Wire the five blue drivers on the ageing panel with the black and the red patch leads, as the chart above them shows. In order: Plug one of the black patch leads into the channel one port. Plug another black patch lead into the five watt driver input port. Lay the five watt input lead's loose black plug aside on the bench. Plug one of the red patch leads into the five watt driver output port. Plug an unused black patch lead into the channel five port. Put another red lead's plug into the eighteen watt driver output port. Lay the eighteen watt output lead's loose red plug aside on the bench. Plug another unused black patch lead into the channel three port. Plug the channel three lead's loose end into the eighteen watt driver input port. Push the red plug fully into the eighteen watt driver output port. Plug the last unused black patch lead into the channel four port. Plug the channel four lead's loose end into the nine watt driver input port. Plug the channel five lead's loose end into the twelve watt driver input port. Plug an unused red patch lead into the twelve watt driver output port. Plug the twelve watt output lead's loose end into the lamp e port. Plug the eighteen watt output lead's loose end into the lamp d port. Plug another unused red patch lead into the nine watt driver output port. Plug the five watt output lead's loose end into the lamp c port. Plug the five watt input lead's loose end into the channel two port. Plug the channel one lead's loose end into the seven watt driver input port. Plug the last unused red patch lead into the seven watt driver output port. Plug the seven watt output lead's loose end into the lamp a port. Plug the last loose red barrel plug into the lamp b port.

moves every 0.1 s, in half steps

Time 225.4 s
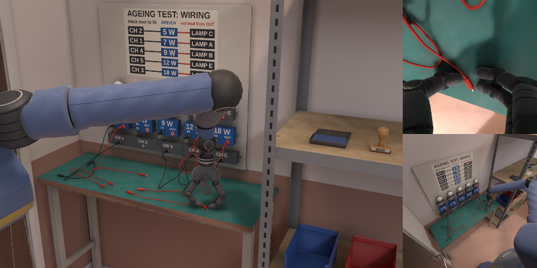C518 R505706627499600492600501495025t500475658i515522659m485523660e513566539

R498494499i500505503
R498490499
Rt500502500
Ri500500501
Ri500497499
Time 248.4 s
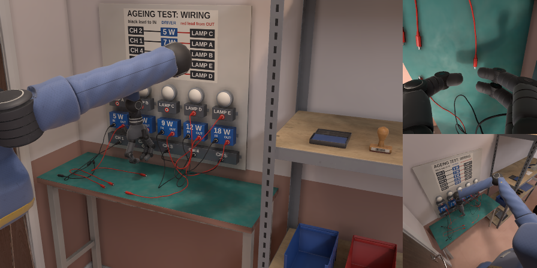C518 R431686698507600495558500582024t500476658i515523660m485523660e476556616

R493524506t500502500i500498500m500498500
R491548511500498500500t500503499i500497499m500498499
R488564516500496500500t500506497i500495498m500495498
R490562517t500501500i500499500m500499500e479542529
R494546514502498499500t500502500i500498500m500497500
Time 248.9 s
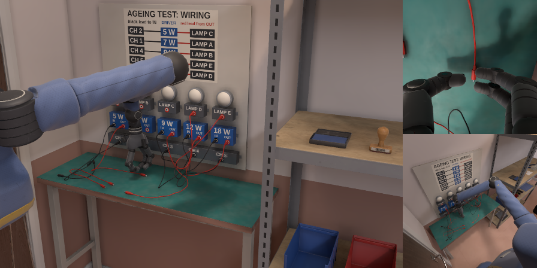C518 R430700701507600494556501583015t500481656i515519659m485519658e473565621

R497532511502498499500t500497502i500502501m500502501
R502522508m500502501
R502514508
R501510504
R498504501i500501501
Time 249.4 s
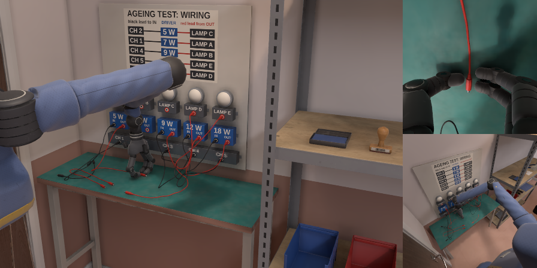C518 R430706704507600495555500583019t500478658i515519658m485520660e471570623

Ri500502502
Rt500504501i500498502m500496500
Rt500505501i500497502
Rm500495500
Rt500503500i500497501m500495500
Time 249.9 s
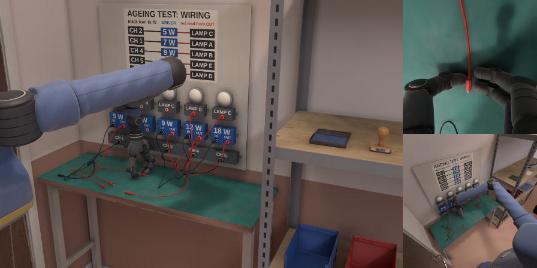C518 R430706704507600496555500583011t500483658i515517659m485517660e471570623

Rt500503500i500497501m500495500
Ri500497501m500495500
Rt500498500i500497501m500500501
Ri500497502m500501500
Ri500497502
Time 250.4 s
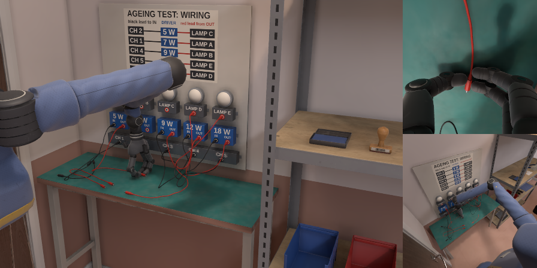C518 R430706704507600496555500583007t500483658i515513659m485513660e471570623

Ri500497502
Ri500496502
Ri500496501
Ri500496501
Ri500496501
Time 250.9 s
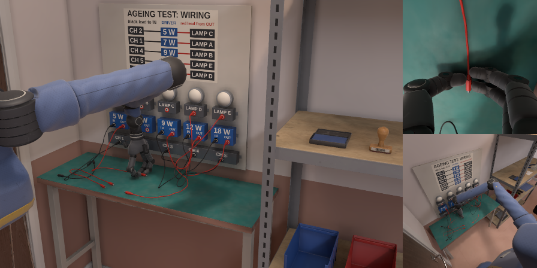C518 R430706704507600496555500583006t500482658i515508659m485514660e472570623

hold
Ri500497501
Rt500502499i500500501m500498499
Rt500507497i500497498m500495497
Rt500511495i500494497m500491496
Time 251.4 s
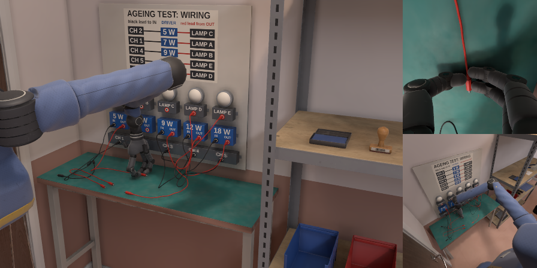C518 R430706704507600496555500583004t500483658i515506659m485513660e472570623

Rt500512494i500492496m500490495
R497500497t500510495i500493497m500491496
R496492493t500507497i500494498m500493497
R493480490
R492460486t500508496m500492496
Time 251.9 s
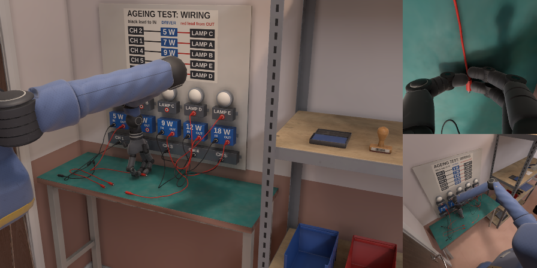C518 R430705703507600495555500583001t500485658i515505659m485512660e472569623

R491446484t500508496m500492497e506470490
R492452486e504468491
R493468490i500494497e503488495
R495484495e500498500
Ri500493497
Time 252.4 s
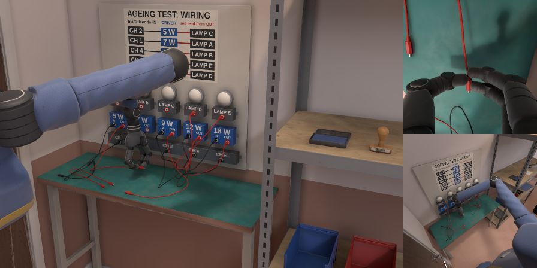C518 R428695700507600496555500583001t500485658i515505659m485512660e474562620

hold
hold
hold
R494478493500498500500
R492456486500492500500
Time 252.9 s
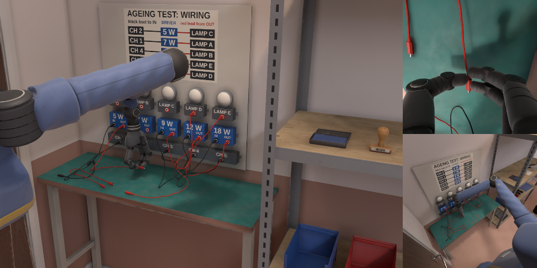C518 R428694700507600495555500584000t500485658i515504660m485512660e474561620

R489426476501474502500
R489402468499454502500e512432468
R500386465497432503500t500510495i500493496m500491496e516416454
R513382465497418505500t500511494i500492495m500490495e519414443
R533386470497414505500t500512493i500491494e521420436
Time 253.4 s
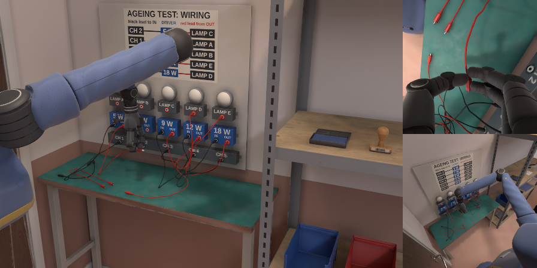C518 R428671693507600498516501599000t500485659i515504660m485512661e478542608

R544390473497412503500t500513493m500489494e522428431
R547398476499416502500e518434432
R548398478499418502500i500490495
R545406483498420501500m500488494
R546412495500420500500e503452451
